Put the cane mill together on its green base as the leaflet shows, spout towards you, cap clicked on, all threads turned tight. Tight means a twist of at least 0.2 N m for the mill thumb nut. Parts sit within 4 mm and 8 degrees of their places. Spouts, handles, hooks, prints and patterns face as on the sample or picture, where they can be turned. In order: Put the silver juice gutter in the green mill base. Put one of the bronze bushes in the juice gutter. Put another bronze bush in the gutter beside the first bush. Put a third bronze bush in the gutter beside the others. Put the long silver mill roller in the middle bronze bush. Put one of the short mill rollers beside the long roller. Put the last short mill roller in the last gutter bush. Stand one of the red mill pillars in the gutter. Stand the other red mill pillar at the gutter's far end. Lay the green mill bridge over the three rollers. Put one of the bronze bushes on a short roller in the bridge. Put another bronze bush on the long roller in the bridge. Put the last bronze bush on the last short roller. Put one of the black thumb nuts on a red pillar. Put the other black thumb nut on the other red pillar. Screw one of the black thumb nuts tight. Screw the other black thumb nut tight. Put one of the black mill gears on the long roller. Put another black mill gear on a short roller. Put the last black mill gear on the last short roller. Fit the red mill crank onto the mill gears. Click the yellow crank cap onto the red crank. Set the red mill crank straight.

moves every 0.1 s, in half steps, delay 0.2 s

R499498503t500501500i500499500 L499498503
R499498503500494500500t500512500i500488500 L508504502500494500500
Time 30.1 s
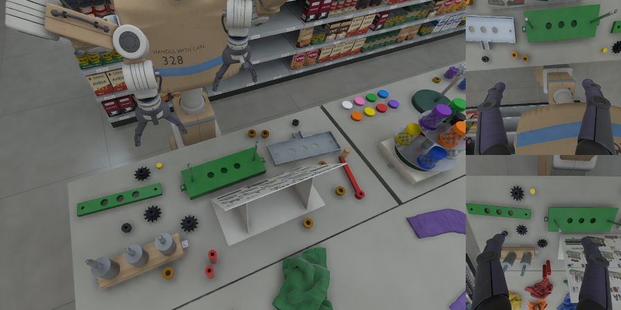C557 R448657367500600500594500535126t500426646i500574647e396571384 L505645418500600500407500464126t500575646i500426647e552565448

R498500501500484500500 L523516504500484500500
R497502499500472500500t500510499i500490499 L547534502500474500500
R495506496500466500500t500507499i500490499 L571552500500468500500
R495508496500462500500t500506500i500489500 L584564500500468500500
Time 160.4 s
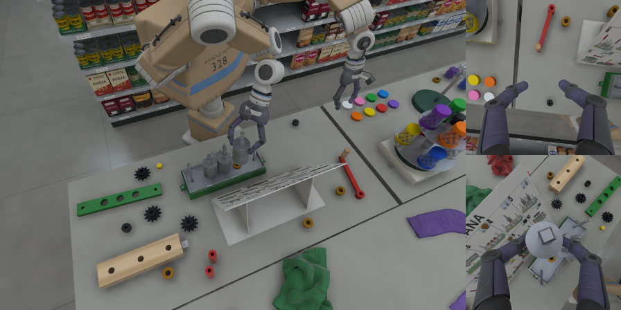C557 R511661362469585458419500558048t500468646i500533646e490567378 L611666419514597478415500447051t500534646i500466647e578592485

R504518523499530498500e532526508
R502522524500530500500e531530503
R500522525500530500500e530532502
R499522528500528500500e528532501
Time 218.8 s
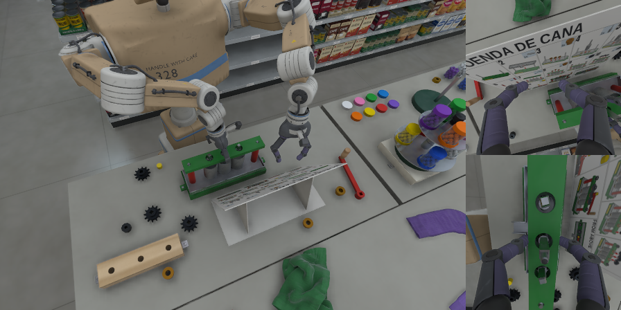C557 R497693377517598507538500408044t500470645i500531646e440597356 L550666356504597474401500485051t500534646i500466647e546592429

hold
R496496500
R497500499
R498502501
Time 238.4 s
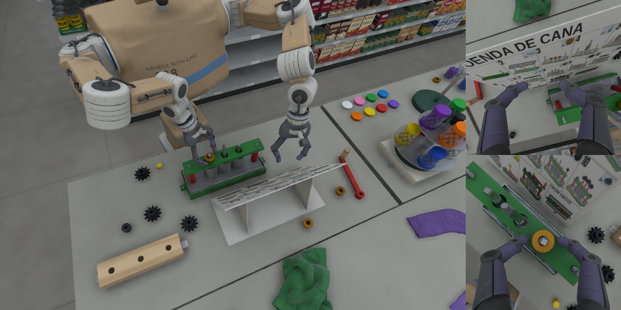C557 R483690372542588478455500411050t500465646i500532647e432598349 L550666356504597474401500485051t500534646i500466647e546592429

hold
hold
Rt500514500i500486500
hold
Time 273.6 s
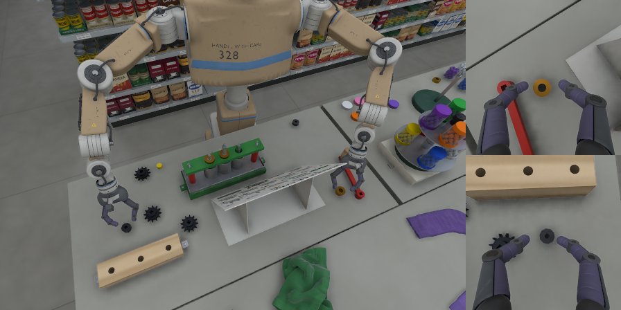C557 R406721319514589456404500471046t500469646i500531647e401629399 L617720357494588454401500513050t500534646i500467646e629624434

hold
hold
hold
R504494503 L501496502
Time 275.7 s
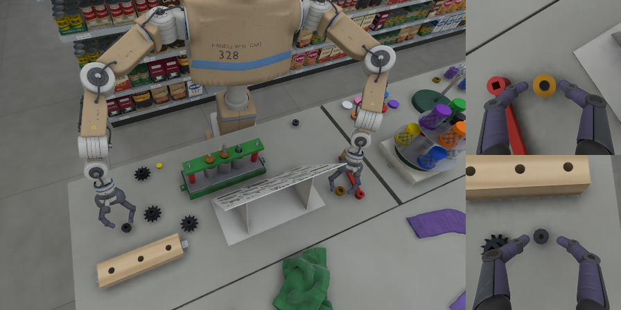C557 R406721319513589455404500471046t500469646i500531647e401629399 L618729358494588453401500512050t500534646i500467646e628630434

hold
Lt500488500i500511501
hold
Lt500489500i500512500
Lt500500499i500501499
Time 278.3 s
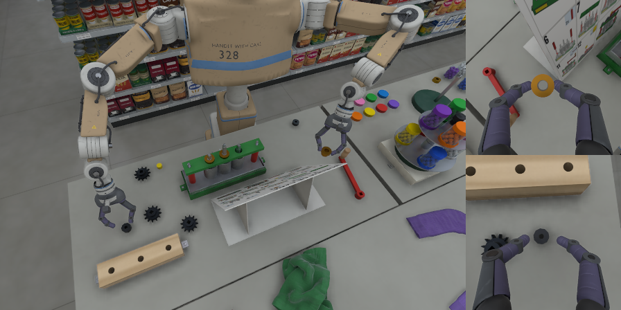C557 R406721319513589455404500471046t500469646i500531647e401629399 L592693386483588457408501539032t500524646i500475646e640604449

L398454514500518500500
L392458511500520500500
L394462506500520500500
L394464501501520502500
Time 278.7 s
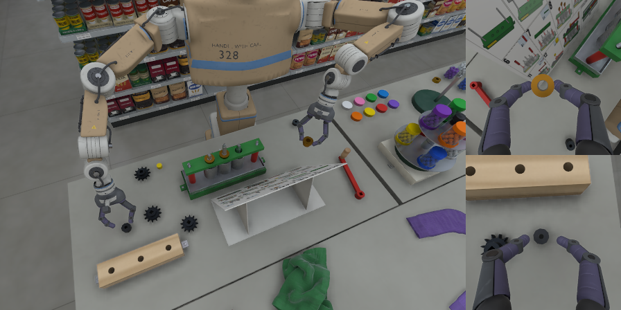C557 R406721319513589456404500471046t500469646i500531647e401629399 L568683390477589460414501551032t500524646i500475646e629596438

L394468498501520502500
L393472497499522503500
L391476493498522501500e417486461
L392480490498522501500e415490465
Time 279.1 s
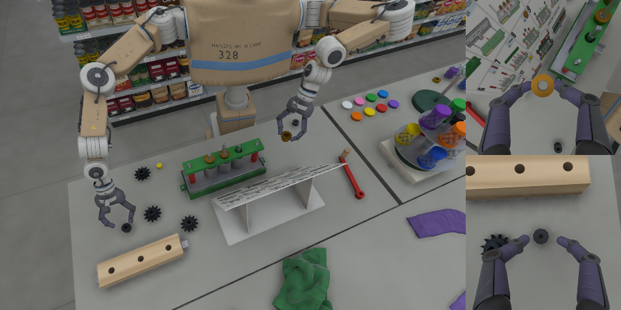C557 R406721319513589455404500471046t500469646i500531647e401629399 L549677389472589464421501562032t500524646i500475646e613592428

L390486487498526501500e414498467
L394494485499528503500e418510472
L404508486499528503500e420514475
L424524489498526501500e434522479
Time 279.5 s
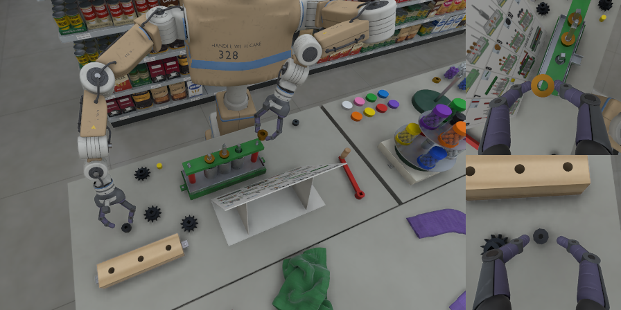C557 R406721319513589455404500471046t500469646i500531647e401629399 L526675386467589468433501574032t500524646i500475646e596591422

L453526494498520501500e457526485
L481514499e482518492
L498502501e496506497
hold
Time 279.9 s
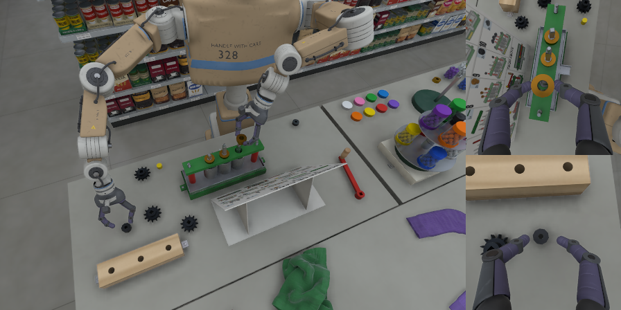C557 R406721318513589456404500471046t500469646i500531647e401629399 L511679384462589474446501584032t500524646i500475646e586594419

L502496504498500501500
L502496504
hold
hold
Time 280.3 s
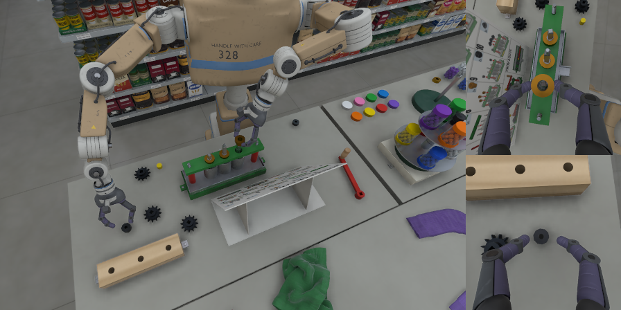C557 R406721319513589455404500471046t500469646i500531647e401629399 L511679384461588474446501584032t500524646i500475646e586594419

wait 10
L502502504502500499500
L502506504
L502508504
L501506502
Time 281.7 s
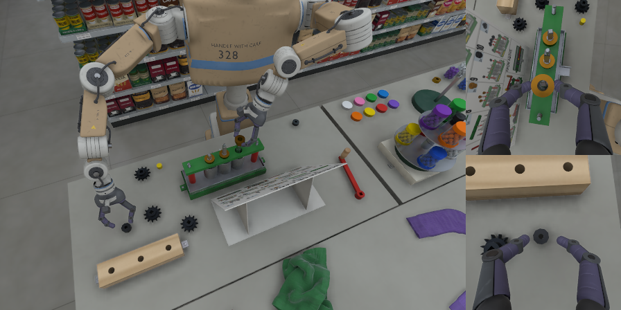C557 R406721319513589455404500471046t500469646i500531647e401629399 L511680384461589474446501584032t500524646i500475646e586594419

L502504504
L502504504
L502508504
L502510504
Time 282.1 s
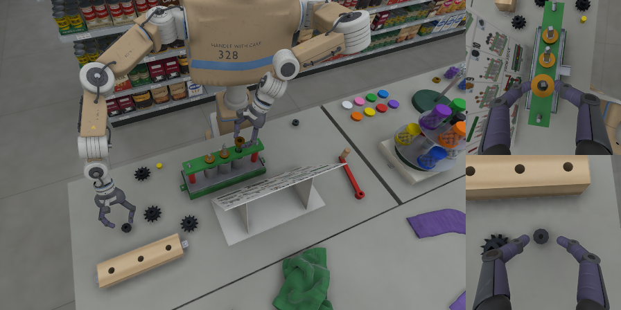C557 R406721319513589456404500471046t500469646i500531647e401629399 L511682384461589474446501584032t500524646i500475646e586596418

L502506504
hold
L502498504
hold
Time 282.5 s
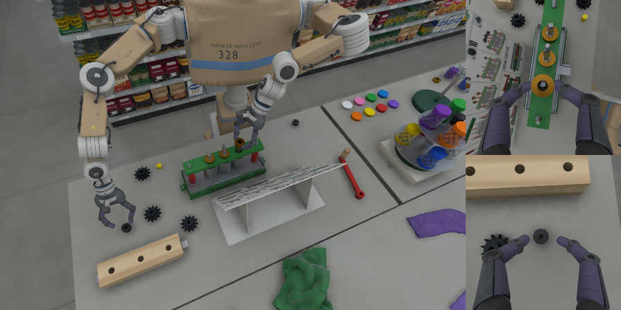C557 R406721318513589456404500471046t500469646i500531647e401629399 L511684384461589475446501584032t500524646i500475646e586597418

hold
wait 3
L502502504503500496500
L501506502503500494500
L501510502
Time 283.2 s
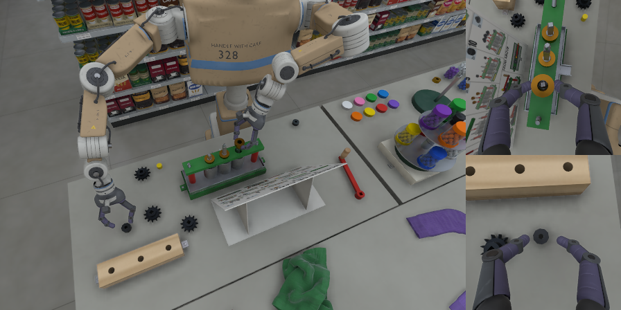C557 R406721319513589455404500471046t500469646i500531647e401629399 L511684384462589475446501584032t500524646i500475646e585597418

L502508504
L503506505
L504500503
hold
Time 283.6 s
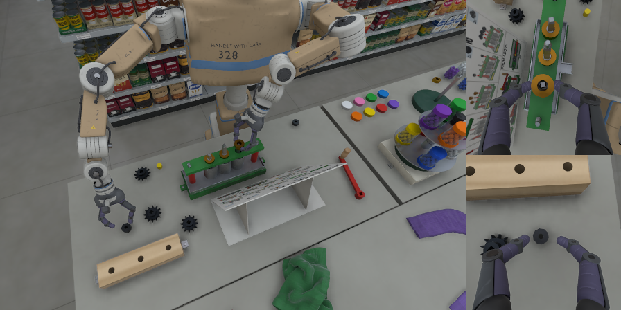C557 R406721318513589456404500471046t500469646i500531647e401629399 L511686384464590476446501584032t500524646i500475646e583598417

hold
L502500504
L503502505
L503506505
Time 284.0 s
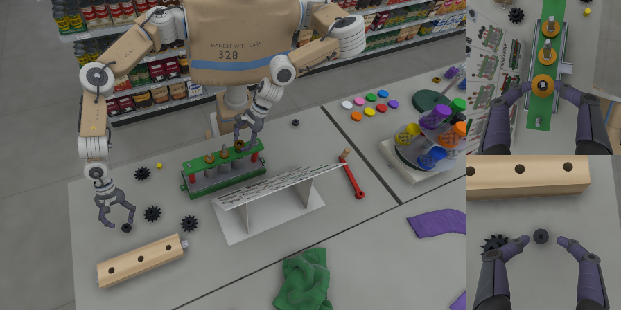C557 R406721319513589455404500471046t500469646i500531647e401629399 L511687384464590476446501584032t500524646i500475646e583598417

L502506504
L502506504
L504506503
hold
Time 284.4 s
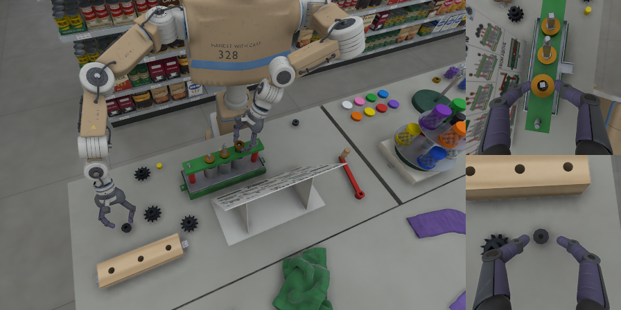C557 R406721318513589456404500471046t500469646i500531647e401629399 L511689384464590476446501584032t500524646i500475646e583599417

L502500504
hold
hold
hold
hold
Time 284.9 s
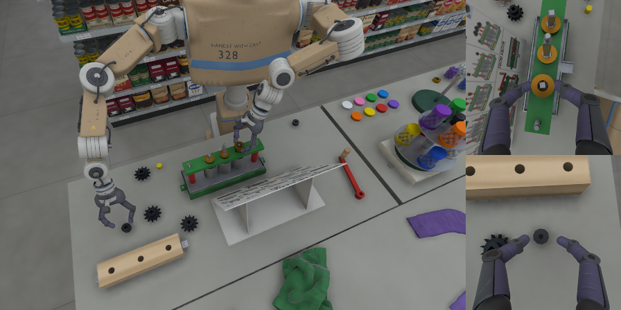C557 R406721318513589456404500471046t500469646i500531647e401629399 L511689384464590476446501584032t500524646i500475646e583600417

hold
L501500502504500498500
L501502502504500495500
L501506502
L504506503
L504506503
L504504503
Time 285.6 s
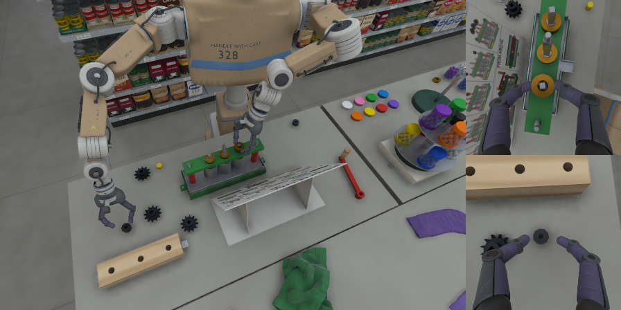C557 R406721318513589455404500471046t500469646i500531647e401629399 L511691384466591478446500584032t500524646i500475646e581601416

hold
L502500504
hold
hold
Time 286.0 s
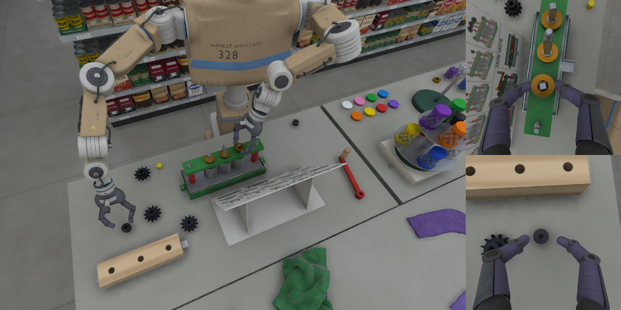C557 R406721319513589455404500471046t500469646i500531647e401629399 L511692384466591478446500584032t500524646i500475646e581601416

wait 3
R509508500 L502504504
R515522494497500499500 L502510504
R513532495
R506532499 L504506503i500515496
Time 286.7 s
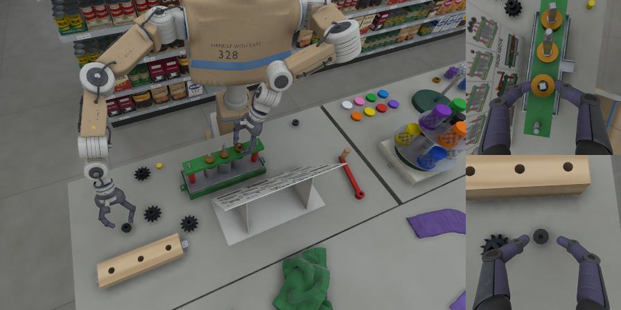C557 R407723318514588455404500471046t500469646i500531647e403631398 L511692384466591478446500584032t500524646i500475646e581602416

R504526503
R505520504
R503510505
hold
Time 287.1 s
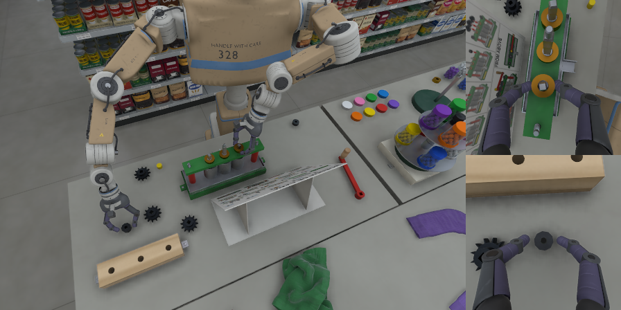C557 R408730317514588455404500471046t500469646i500531647e407637397 L511693384466591478446500584032t500524646i500475646e581602416

hold
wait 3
R500494504
hold
hold
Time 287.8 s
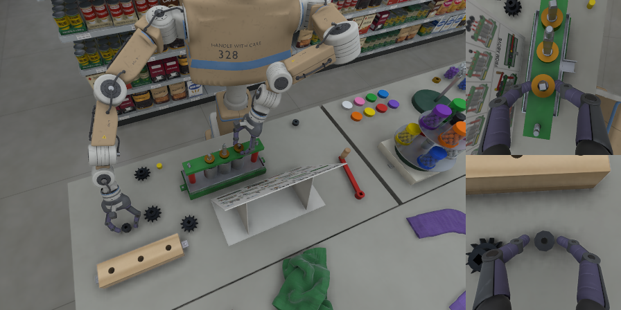C557 R408731317514588455404500471046t500469646i500531647e407637397 L511693384466591478446500584032t500524646i500475646e581602416

hold
Rt500512500i500488500 Lt500494499i500507499
Lt500499500i500501500
Rt500511500i500488500 Lt500502500i500498500
Rt500503498i500494498 Lt500504500i500496500
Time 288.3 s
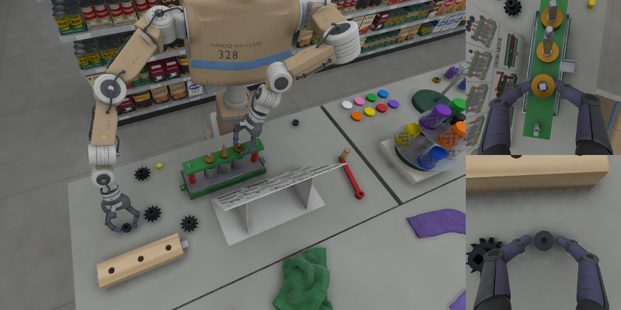C557 R408731317514588455404500471031t500477647i500524647e407637397 L511693384466591478446500584033t500525646i500475646e581602416

Rt500507497i500488496 Lt500506500i500494500
Rt500511495i500483493 Lt500506500i500493501
Lt500503500
R503494505t500512496i500483494 Li500499501
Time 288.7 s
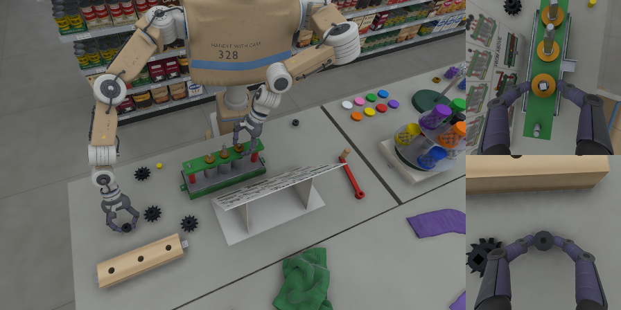C557 R408731317514588455404500471028t500477646i500522647e407637397 L511694383466591478446500584045t500531646i500470646e581602416

L502490504
L501478502i500501500
L503472501
L503472501
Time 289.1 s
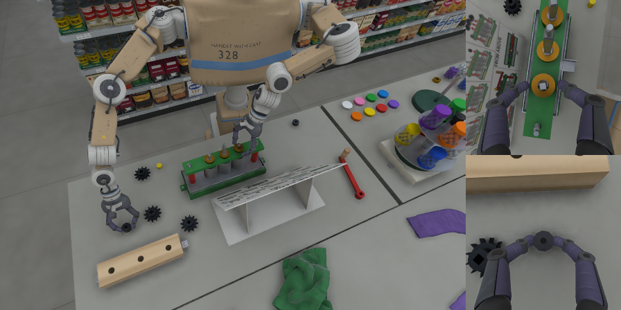C557 R408731317514588455404500471028t500478646i500522646e407637397 L511692384466591478446500584047t500532646i500468647e581601416

L501480502
L501488502
hold
hold
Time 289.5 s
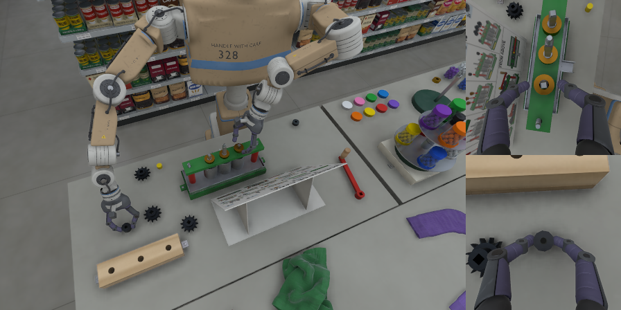C557 R408731317514588455404500471028t500478646i500522646e407637397 L511688383466591478446500584047t500532646i500469647e582599417

hold
Lt500494500i500509500
hold
Lt500494500i500509500
Lt500494500i500508500
Lt500494500i500505500
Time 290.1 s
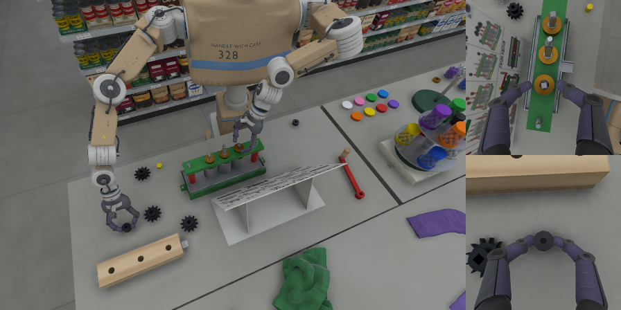C557 R408731317514588455404500471028t500478646i500522646e407637397 L511688383466591478446500584033t500526646i500477647e582599417

Lt500494500
hold
hold
hold
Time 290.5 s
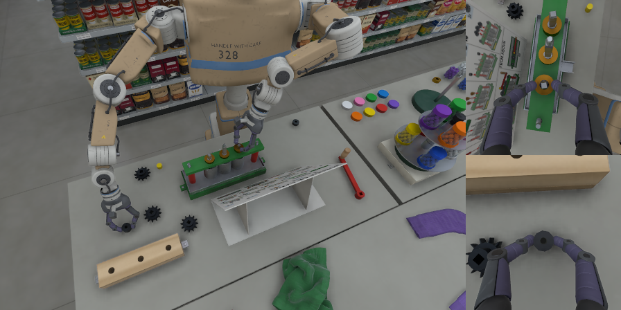C557 R408731317514588455404500471028t500478646i500522646e407637397 L511688383466591478446500584021t500520646i500482647e582599417

L502504504
L502510504
L502512504
L503514505i500501500
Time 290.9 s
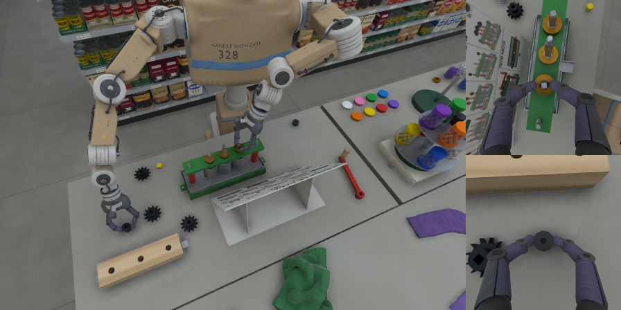C557 R408731317514588455404500471028t500478646i500522646e407637397 L511689383466591478446500584020t500518646i500481647e582600417

L503518505502500499500i500502500
L502522504i500503500
L502522504t500500501i500504500
L503520505
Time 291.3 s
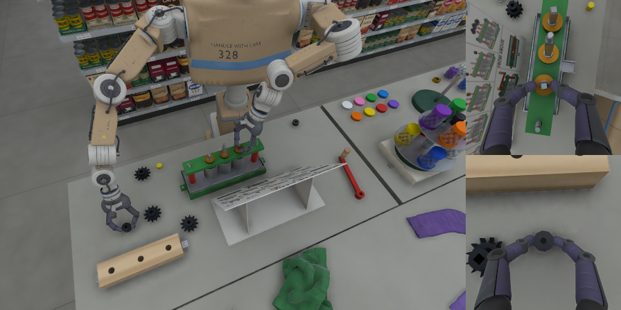C557 R408731317514588455404500471028t500478646i500522646e407637397 L511691383466591478446500584020t500519646i500482646e581601416

L503522505t500499501i500504500
hold
hold
R507470505 L503490505501498497500t500499500i500500501
